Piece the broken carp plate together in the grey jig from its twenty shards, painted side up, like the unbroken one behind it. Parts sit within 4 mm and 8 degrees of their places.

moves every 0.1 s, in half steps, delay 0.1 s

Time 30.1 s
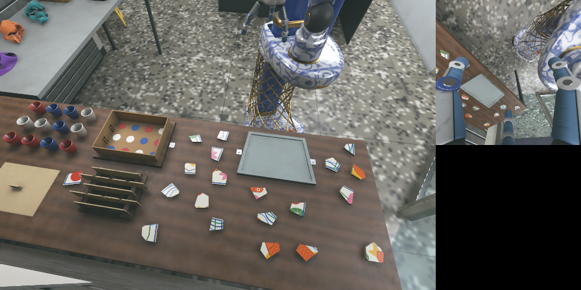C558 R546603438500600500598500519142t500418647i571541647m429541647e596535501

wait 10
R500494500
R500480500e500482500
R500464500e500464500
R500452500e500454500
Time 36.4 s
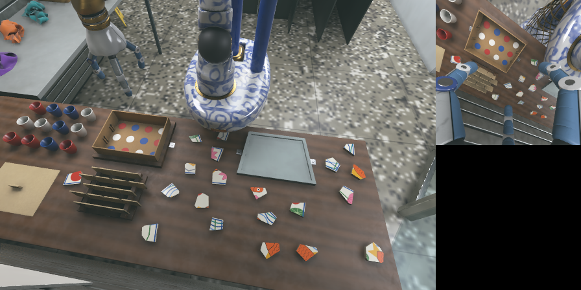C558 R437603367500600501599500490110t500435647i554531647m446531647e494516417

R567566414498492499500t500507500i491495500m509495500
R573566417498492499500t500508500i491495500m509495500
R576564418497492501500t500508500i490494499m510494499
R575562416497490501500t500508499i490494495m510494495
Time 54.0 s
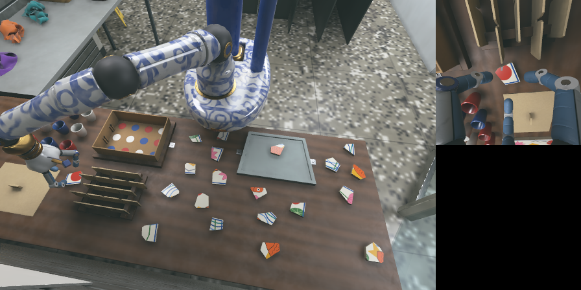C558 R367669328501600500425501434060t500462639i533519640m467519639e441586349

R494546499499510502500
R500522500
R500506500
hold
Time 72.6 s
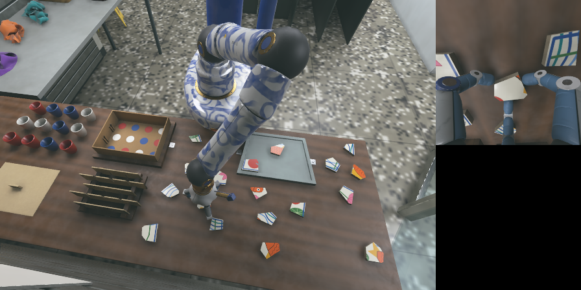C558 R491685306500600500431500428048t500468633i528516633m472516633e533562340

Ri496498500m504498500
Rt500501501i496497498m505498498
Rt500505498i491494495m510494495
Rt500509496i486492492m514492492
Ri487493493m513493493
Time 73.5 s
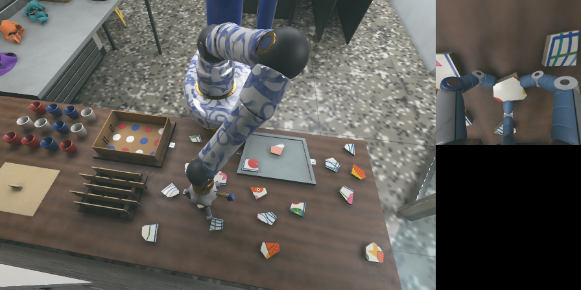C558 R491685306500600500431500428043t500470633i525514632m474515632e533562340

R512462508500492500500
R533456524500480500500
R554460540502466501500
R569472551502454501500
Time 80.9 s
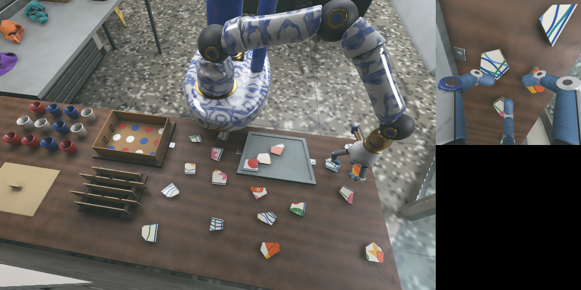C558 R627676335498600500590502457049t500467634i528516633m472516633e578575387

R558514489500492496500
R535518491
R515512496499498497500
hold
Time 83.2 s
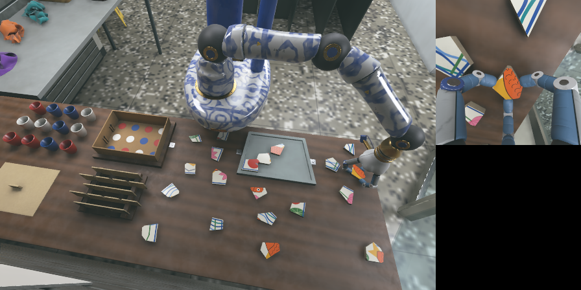C558 R635685332500600500592500461041t500470633i524513632m476513632e580589381

Ri487493493m513493493
hold
hold
hold
R493480501
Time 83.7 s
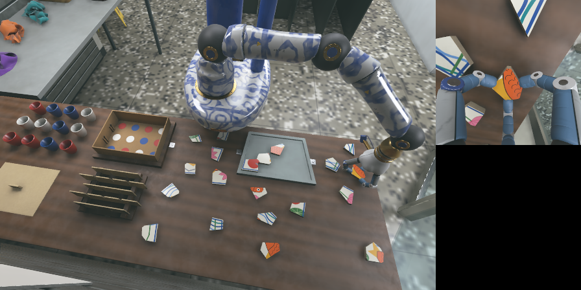C558 R635685332500600500592500461040t500471632i524513632m476513632e580589381

R481462503500498500500
R451454506500492500500
R419462514500484500500
R394472520502478501500t500509496i489494494e473400530
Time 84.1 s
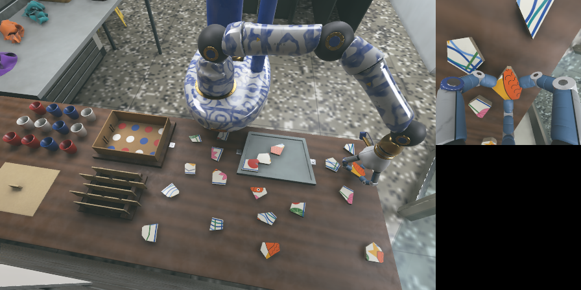C558 R626677334501600500594499466040t500470632i523513632m476514632e577573385

R380484523501476503500e469410521
R376492523501474503500e461418509
R374496522501472503500m511491493e456424495
R374498522501470503500e453434488
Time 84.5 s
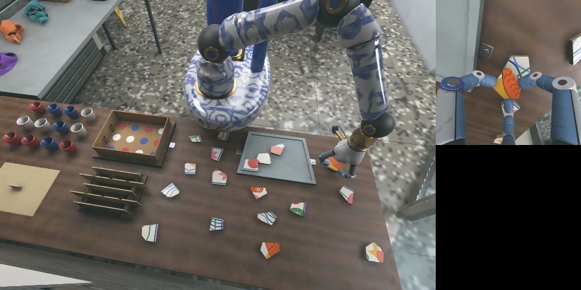C558 R601675338501600500599499484040t500470633i523513632m476514632e569555387

R374500522501470503500e451440482
R373502524501472503500
R378502522501474503500
R392502520501478503500
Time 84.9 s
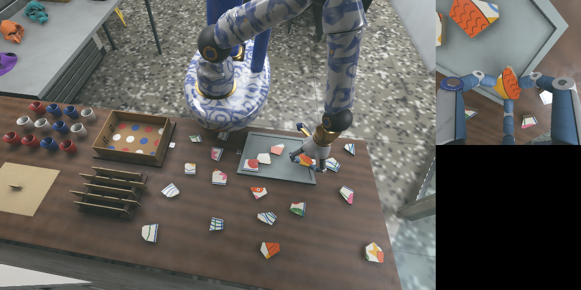C558 R579675343501600500600499503040t500470633i523513632m476514632e558543382

R409506516501484503500i490494495m511490493
R435510512501490503500
R461512509502494501500t500508496i493495496m509491494
R483510503t500509495i491494495m510490493
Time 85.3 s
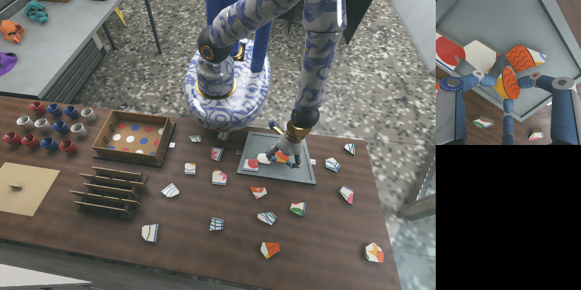C558 R562677346500600500599500513040t500470633i522513632m476514632e550540375

R493504501t500510495m511490493
hold
hold
hold
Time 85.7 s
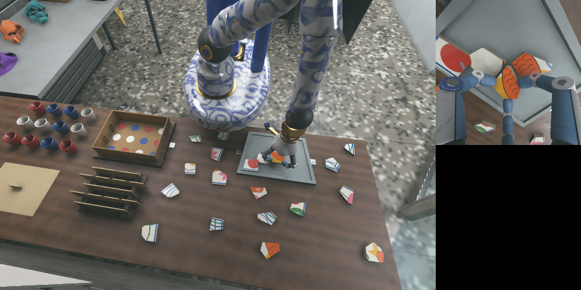C558 R560678346500600500599500514040t500470633i523512632m476513632e550540374

R500500500498500504500
R502500501492496512500
R503500503488494521500
R504500502491494516500
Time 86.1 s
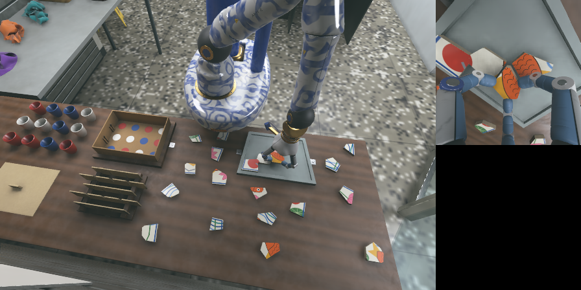C558 R560678346495600497599506516040t500470633i523512632m476513632e556542382

R502502501495498506500
R498504499
R500504500
R499504502
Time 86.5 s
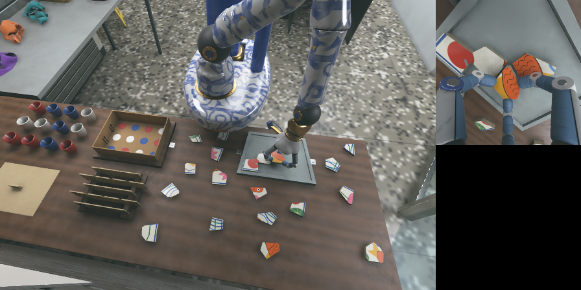C558 R561679346490599494598511517040t500470633i523512632m476513632e559543384

R498502504
Rt500511494i492494496m510489493
hold
hold
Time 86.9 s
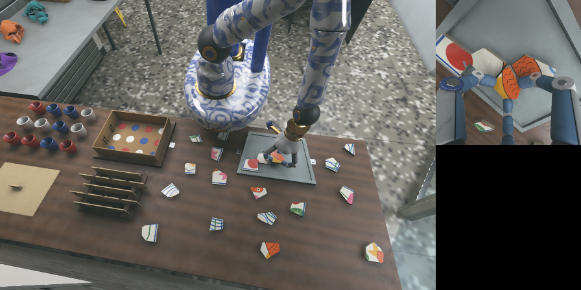C558 R560679347490599494598511517040t500469633i523512632m475512632e559543384

Rt500508496i494496497m508492495
Rt500503499i498499499m503497499
Rt500500501i501500500m500501500
Rt500499502i501501500m499501500
Rt500499502i502501500m498501500
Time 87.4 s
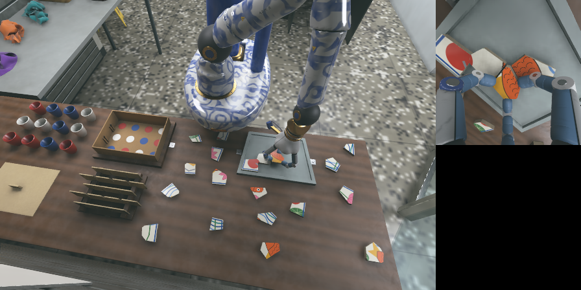C558 R560679347490599494598511517041t500469634i523512632m475513632e559543384

Rt500498502m498501500
Rt500499499i504503501m497503501
Ri504503502
Rm498502501
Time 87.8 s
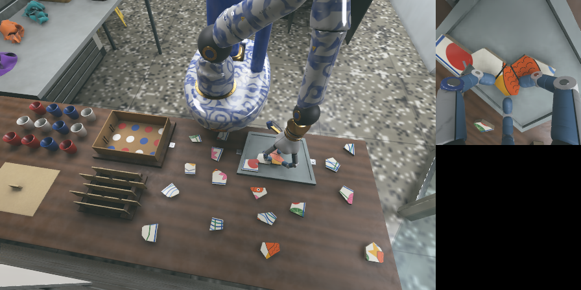C558 R560679347490599494598511517046t500467635i526514632m473515633e559543384

Ri502502501m499501501
hold
hold
hold
Ri501501501
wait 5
Ri501501501
hold
hold
R500498500
R500496500i502502501
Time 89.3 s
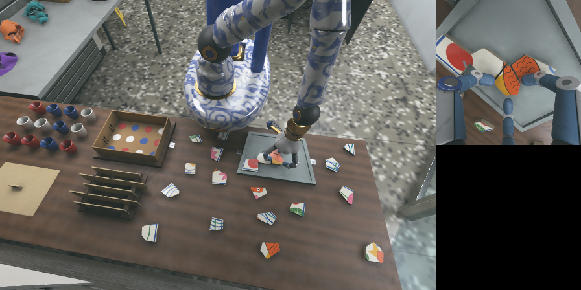C558 R560679347490599494598511517050t500467634i528516634m471516634e559543384

R500496500
Ri500500499
hold
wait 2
R500492500t500501499i498498499m502499499
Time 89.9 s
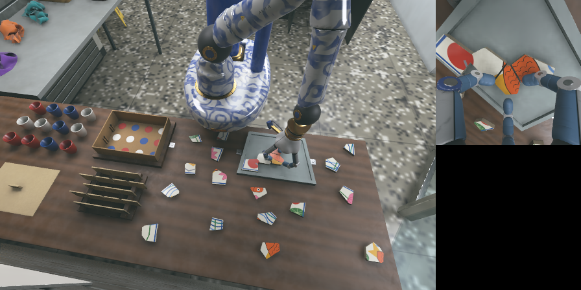C558 R560678347490599494598511517050t500467634i529517634m471516634e558543385

R499486497t500504499i494496498m506497498
R494486480500498500500t500501500i498498499m502499499e496496498
R489490456t500504498i494497497m505497497e494502480
R486494430501496498500t500498500i502501500m498502500e486508454
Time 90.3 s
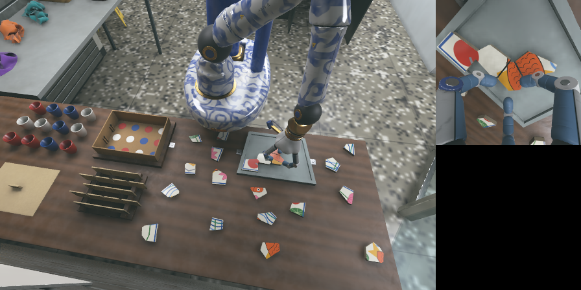C558 R559676341490599494598511518041t500471632i524514631m476514632e557542384

R478498407503494497500e479514434
R475500390504490495500t500498500m497502501e474520422
R474500378502490495500
R473500376502490495500
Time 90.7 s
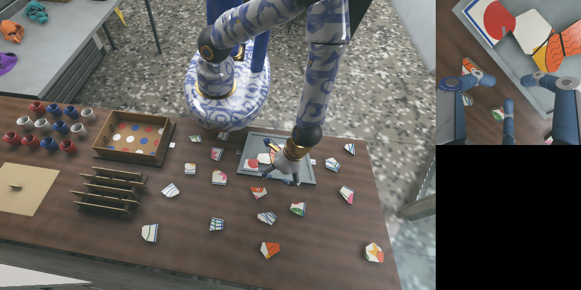C558 R554676317493600496597508524047t500469632i527515632m473516632e552546368

R473500376502490495500
R473500376502488495500e467542423
R473500376502488495500e467548428
R473502376502490495500e463556426
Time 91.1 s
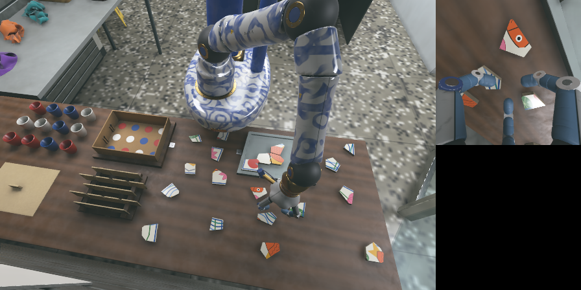C558 R549675294497600498595504532047t500469632i527515632m473516632e545555352

R474504378502492495500e461564430
R476506393502492496500
R482510413502494496500
R488514440499496497500
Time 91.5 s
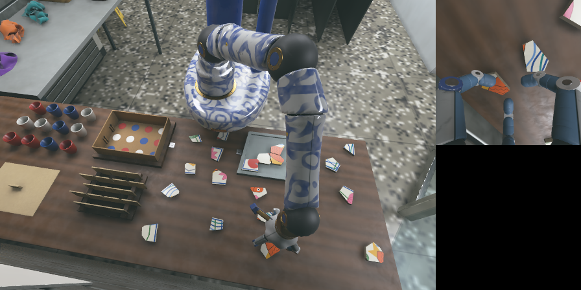C558 R544677272499600501593501537047t500469632i527515632m473516632e537569339

R493516462
R498510484
R502504496
R500500500
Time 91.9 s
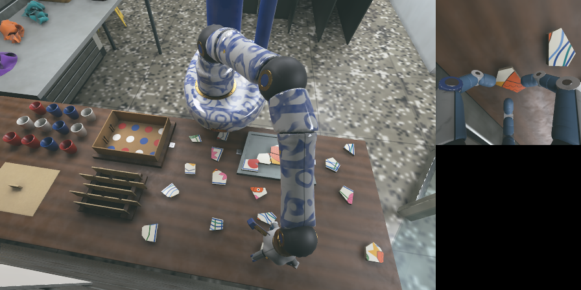C558 R543679267500600500593500538047t500469632i527515632m473516632e535574336

hold
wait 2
R496510500
R493522501
R493526501
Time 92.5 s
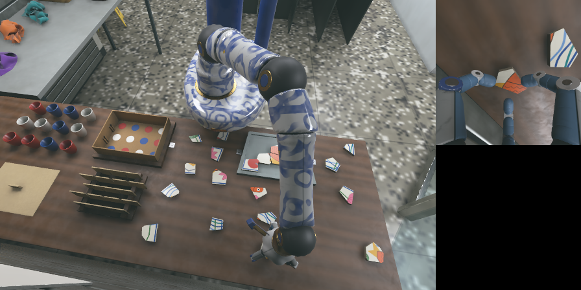C558 R542681267500600500593500538047t500469632i527515632m473516632e535575335

R496522500
R497514501
hold
hold
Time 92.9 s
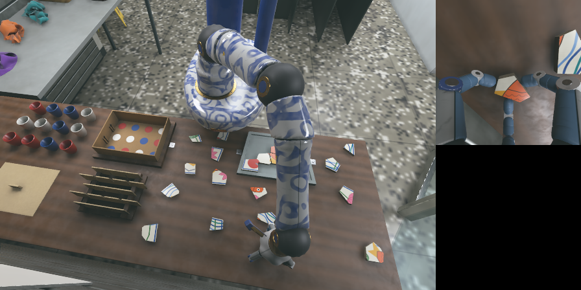C558 R541684267500600500593500538047t500469632i527515632m473516632e535577334

hold
Rt500505500i496498500m504498500
Rt500509500
Rm504498500
Rt500499500i500500501m501499500
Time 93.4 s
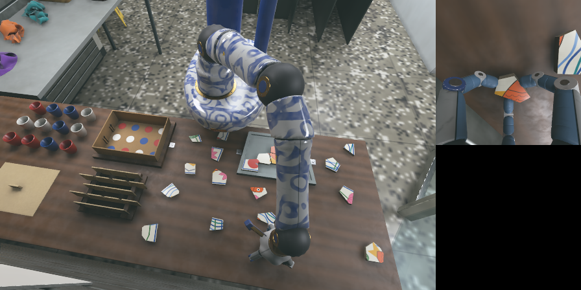C558 R541684267500600500593500538039t500475633i525515633m476514633e535577334

Rt500502498i495496497m505497497
Rt500506496i489493494m510494494
Rt500510495i485491491m514492492
Ri486493492m513493493
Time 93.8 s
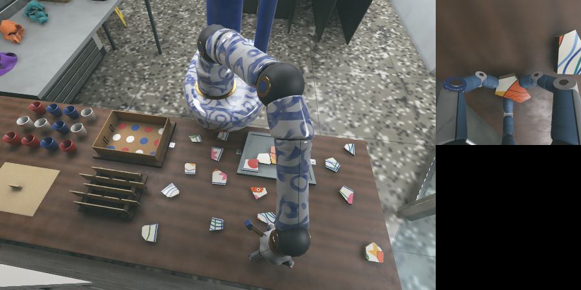C558 R541684267500600500593500538038t500474632i524513632m476513632e535577334

Ri487493493
hold
Rm514495493
Ri487492493
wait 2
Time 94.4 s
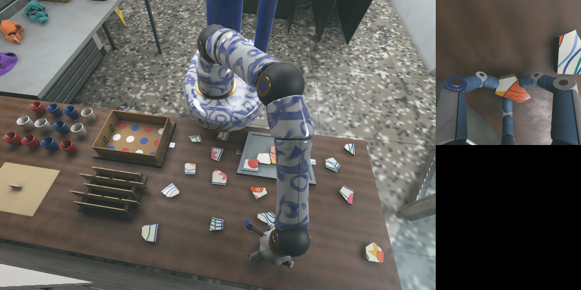C558 R541684267500600500593500538037t500474632i524514632m476512632e535577334

R502480505501504498500
R506462516500512500500
R512456541500528500500
R521464564500546500500e538440548
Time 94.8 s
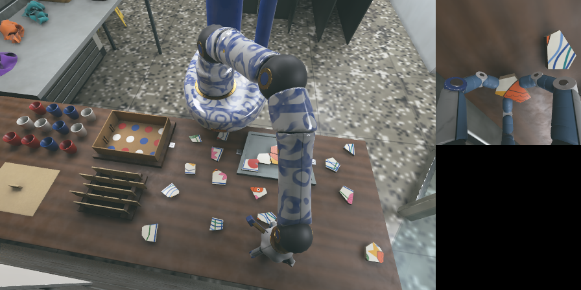C558 R543678273500600500597500524037t500474632i524514632m476512632e536570338

R527474582500560500500m514497493
R530484588499568502500
R530490588502574501500
R528494583502574501500
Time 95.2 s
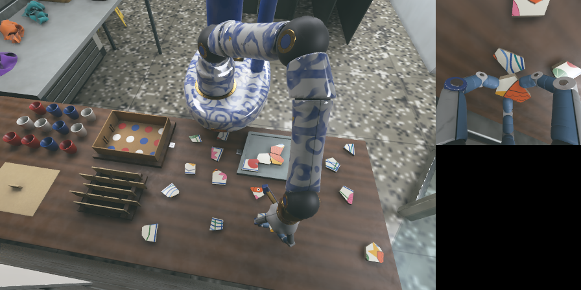C558 R550675291500600500597500475037t500475632i524514632m477512632e546559350

R527498580500574500500e546476558
R527498580500574500500
R526498578500576500500
R525500577502574501500
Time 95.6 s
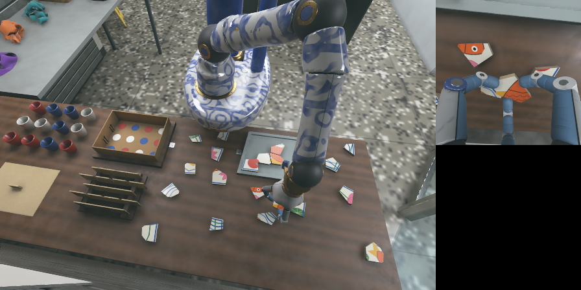C558 R555675305500600500574500433037t500475632i524514632m477512632e554553362

R525500575502574501500
R527498576500576500500e535492564
R527498576500576500500
R526498578500574500500i487491492m514498493
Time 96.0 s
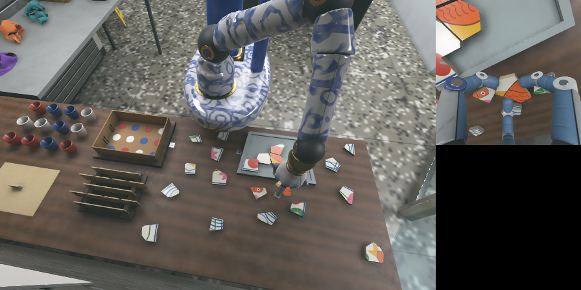C558 R561675321500600500528500404037t500475632i524514632m477512632e561551375

R526498580500574500500
R527500582500574500500
R529500586500572500500e523498576
R530502588500570500500e521498580
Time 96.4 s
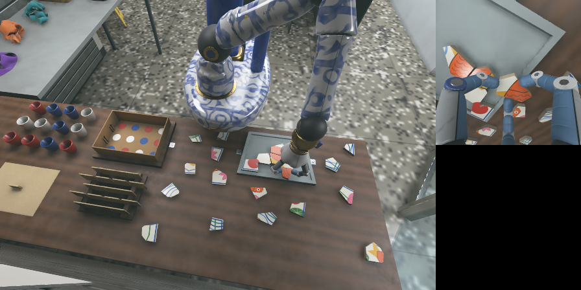C558 R567675341500600501470501405037t500475632i525514632m478513632e565549390

R527504582501560498500e514498570
R523506570501548498500e508500556
R516510551502532501500
R511512534502518501500
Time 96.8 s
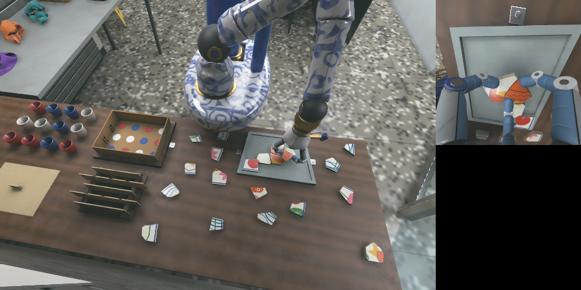C558 R572676354500600502442501418037t500475632i525514632m478513632e568549403

R506508516
R502502505500502500500
hold
hold
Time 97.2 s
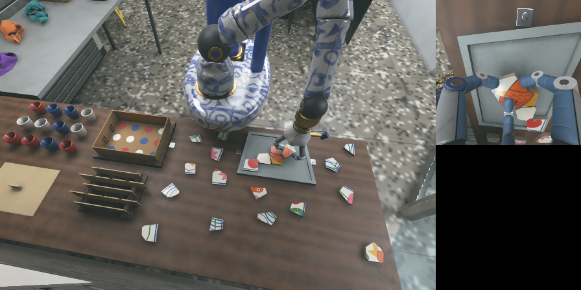C558 R572677356500600502440501420037t500475632i525514632m478513632e568550404

hold
R500500500500504500500
R501504503498510499500
R502506505498510499500
R500506504
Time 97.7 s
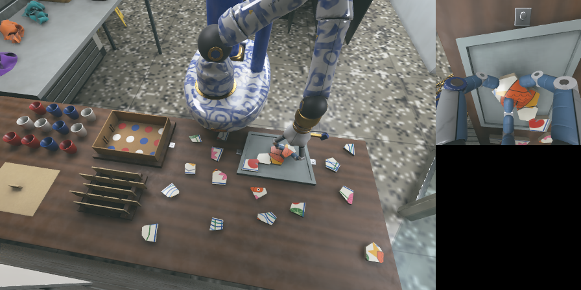C558 R573678356500600501436501423037t500475632i525514632m478513632e569550404

R500506500
R500508500
R500508500
R497508501
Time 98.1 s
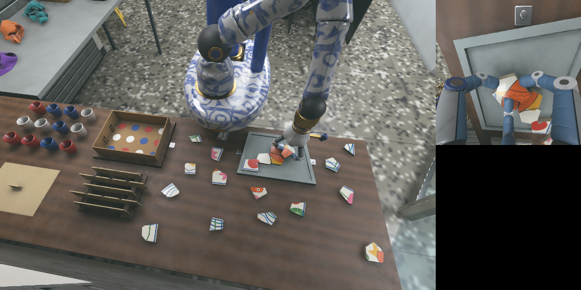C558 R573680356500600501436501423037t500475632i525514632m478513632e569551404

hold
Ri485492492m513498494
hold
hold
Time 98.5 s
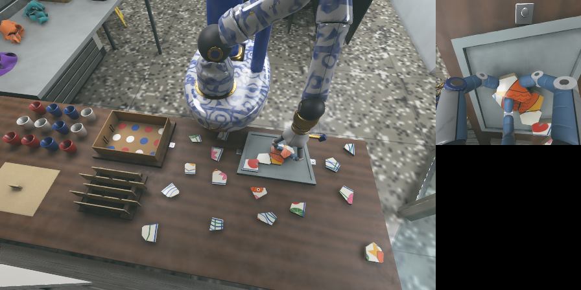C558 R572680357501600501436501423037t500475632i525514632m478513632e569551403

hold
R498500499t500504497i492496496m507499497
Rt500499500i499500500m501500500
Ri501500500m499500500
Rt500498500i501501500m498501500
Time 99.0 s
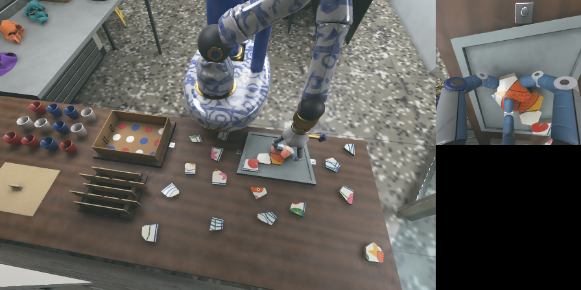C558 R572680356501600501436501423039t500474632i526514633m477514632e569551403

Rt500498500i502501500m498501500
Rt500497500m497502500
Ri501500500m498501500
Ri499500500
hold
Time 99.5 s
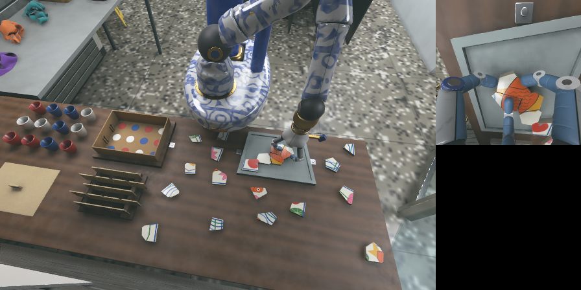C558 R572680356501600501436501423044t500471632i527515633m475515632e569551403

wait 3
R500492500t500502500i499499500m501500500
R499486497
R489482486t500500501
R476482470500496500500t500499500m500499500
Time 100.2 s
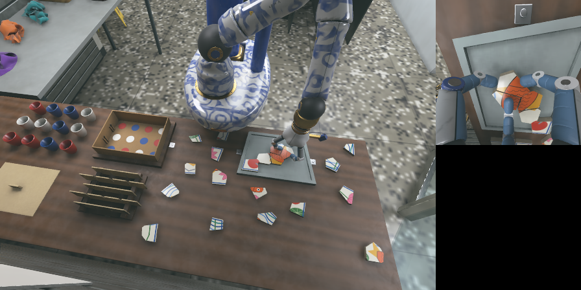C558 R571678355501600501436501423041t500472632i526514632m475515632e568550403

R457486445500486500500t500498500
R442492425500476500500m499500501e489500436
R432496412500470500500
R426498407499464502500
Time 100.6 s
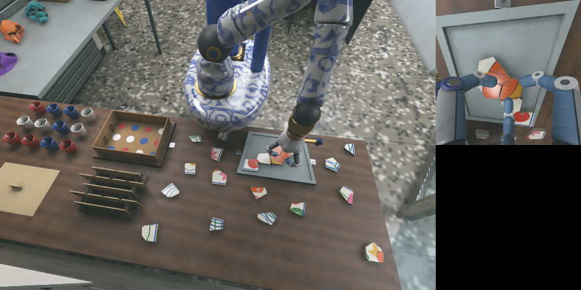C558 R562676343501600501446501416043t500471632i526514632m475515632e566549390

R423500404499462502500i500501500
R425502405499462502500e473516413
R433506415500468500500e477520424
R445508431500476500500e478520437
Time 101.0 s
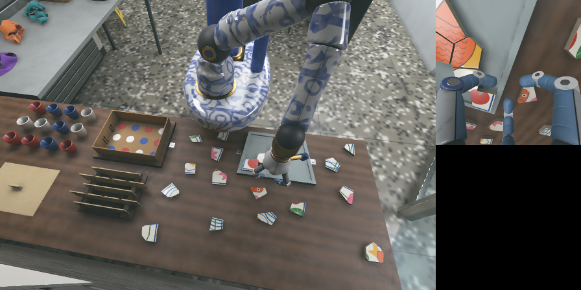C558 R546676323500600500470500405043t500471632i525515632m474515633e560552372

R462512452499484502500
R476512470
R489508486
R495504496498500499500
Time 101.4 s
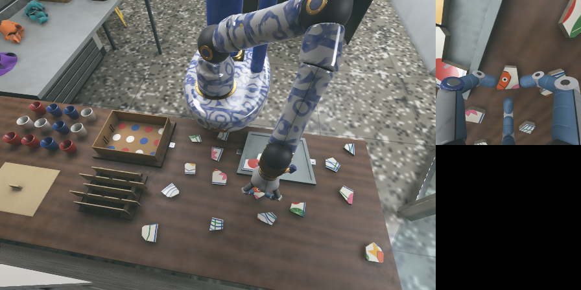C558 R539679314500600500480500402043t500471632i525515632m474515633e557555364

hold
hold
R502498501500500500500
hold
hold
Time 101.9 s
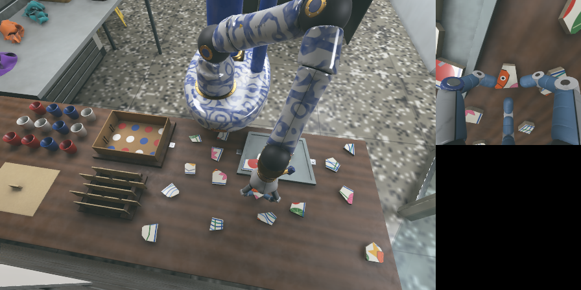C558 R539679314500600500480500402043t500471632i525515632m474515633e557555364

R500500500
R500502500
R502514501
R504526502
R504528502
R501524503
